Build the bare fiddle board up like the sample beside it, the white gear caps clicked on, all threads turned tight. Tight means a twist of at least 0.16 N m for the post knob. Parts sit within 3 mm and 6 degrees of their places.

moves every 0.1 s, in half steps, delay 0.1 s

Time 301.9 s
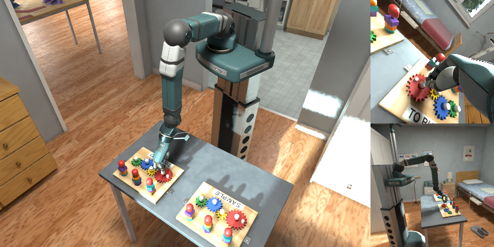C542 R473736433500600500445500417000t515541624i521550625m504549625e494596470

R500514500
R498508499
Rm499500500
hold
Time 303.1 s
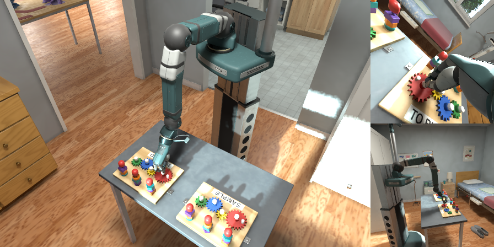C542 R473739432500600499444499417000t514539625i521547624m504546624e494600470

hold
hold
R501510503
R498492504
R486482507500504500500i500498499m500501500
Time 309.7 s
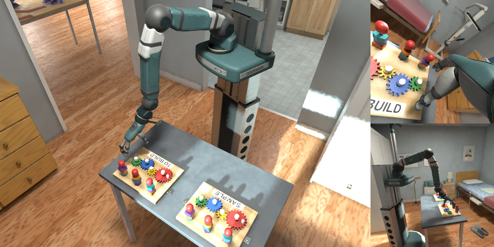C542 R441727458500600500421500439096t515488623i521605624m504606625e476589490

R536468583500510500500
R535474581500510500500
R532478573501510498500
R523482553501508498500
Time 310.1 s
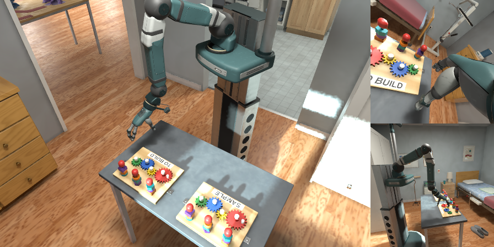C542 R448720475500600500416499445096t515488623i521605624m504606625e476580497

R513490534501506498500
R505496518
hold
hold
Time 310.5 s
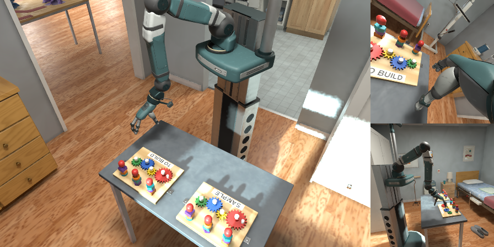C542 R451718481500600500414500449096t515488623i521605624m504606625e475577500

hold
hold
hold
hold
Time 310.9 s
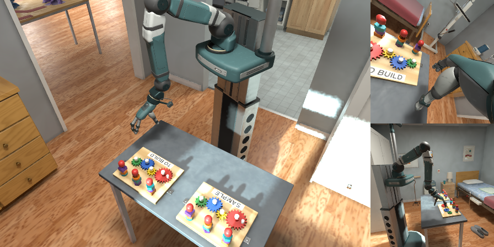C542 R451718481500600500414500449096t515488623i521605624m504606625e475577500

hold
hold
hold
hold
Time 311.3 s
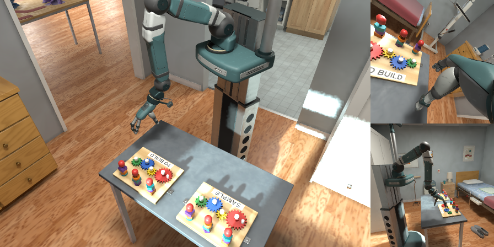C542 R451718481500600500414500449096t515488623i521605624m504606625e475577500

done
